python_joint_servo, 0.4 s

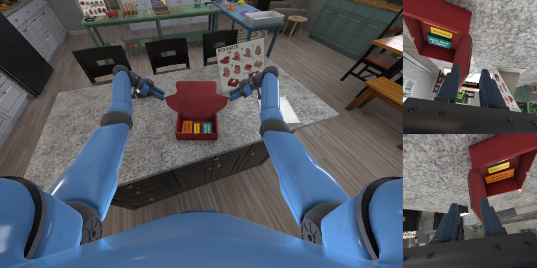R joints 10 58 46 46 -99 -79, 745 -179 1232, 14 69 -71, -98 20 0, 36. L joints 15 64 34 45 -99 -87, 747 234 1232, 13 -69 -71, 98 19 -1, 34. Torso joints 843. Base. Head 0 55. Camera 102 0 1758, 57 0 -82, 0 -100 0
right.servo_j([0.183, 1.015, 0.807, 0.799, -1.733, -1.374])
right.gripper.move(0.036)
left.servo_j([0.265, 1.116, 0.601, 0.791, -1.730, -1.513])
left.gripper.move(0.034)
torso.move(0.843)
base.move(0.000, 0.000, 0.000)
head.move(0.001, 0.961)

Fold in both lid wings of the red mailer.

right.servo_j([0.147, 0.991, 0.788, 0.793, -1.692, -1.397])
left.servo_j([0.234, 1.096, 0.579, 0.787, -1.693, -1.538])
